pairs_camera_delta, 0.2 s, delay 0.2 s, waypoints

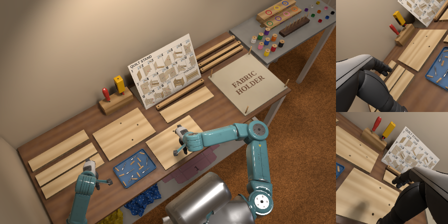R 65 144 1487, 2 51 86, -33 -81 49, 96, tips 15 -12 123, 21 106 124, 4 106 125. L -326 284 1366, 2 51 86, 33 81 -49, 96, tips 15 12 123, 21 -106 124, 4 -106 125. Base. Camera 2397, -2 -51 -86

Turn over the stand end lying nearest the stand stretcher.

R: position x=-1 y=+1 z=-2 rotation rx=+0.1 ry=+0.0 rz=+0.0 | L: position x=-1 y=+2 z=-1 rotation rx=+0.1 ry=+0.0 rz=-0.1 | base forward=+9 left=-8 turn_left=+0.6
